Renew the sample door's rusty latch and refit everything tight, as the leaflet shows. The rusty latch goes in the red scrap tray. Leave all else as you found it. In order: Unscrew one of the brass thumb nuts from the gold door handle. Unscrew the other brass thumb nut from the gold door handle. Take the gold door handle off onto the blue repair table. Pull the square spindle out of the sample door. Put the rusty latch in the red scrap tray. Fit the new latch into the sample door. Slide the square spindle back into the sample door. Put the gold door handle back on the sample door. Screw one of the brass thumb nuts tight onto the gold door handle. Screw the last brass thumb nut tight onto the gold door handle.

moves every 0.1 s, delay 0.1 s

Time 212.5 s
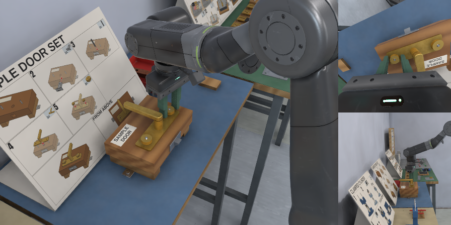C542 R505655417500600500448500414033e546555345

R501500499500444500500
R501500499501444500500
R501499499501443500500
R501498499500443500500
R501499499500444500500
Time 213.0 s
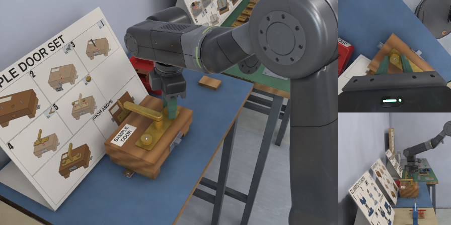C542 R505655417500600500549500413033e545555345

R501500500500444500500
R501499499501444500500
R501499499500444500500
R501499499500444500500
R500500500500444500500
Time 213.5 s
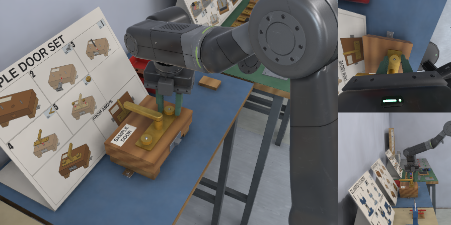C542 R505655417500600500600500497033e545555345

R501499499500447500500
R501499499500466500500
hold
hold
R501499499500500501467
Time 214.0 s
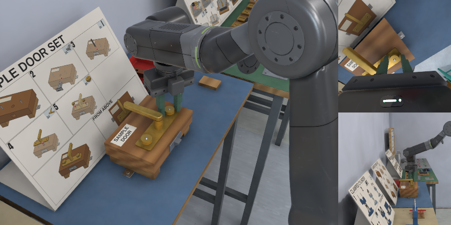C542 R505655417500600500589500546033e545555345

hold
hold
hold
hold
hold
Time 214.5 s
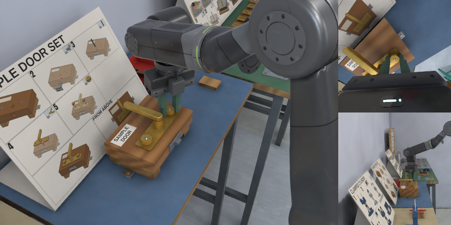C542 R505655417500600500588500547024e546555345

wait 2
R500499499500523500500
R500499499500547500500
R501499499500556500500
R501499499500556500500
R501499499500556500500
